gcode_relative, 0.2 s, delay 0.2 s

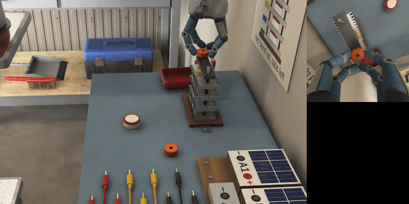R 836 -134 1002, 1 0 -100, -91 41 -1, 27, tips 19 -21 147, 18 21 147, -18 9 142, -18 -7 142. Camera 630 -1082 1455, 7 84 -54, 100 -7 1

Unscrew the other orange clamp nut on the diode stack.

G91 G1 X4.7 Y-5.7 Z0.1 A0.5 B-0.2 C-22.8 S34.3
M100 (thumb) 0.0 -4.3 0.1
M100 (index) 0.0 3.9 0.1
M100 (middle) 0.0 6.1 1.4
M100 (ring) 0.0 -6.5 1.4
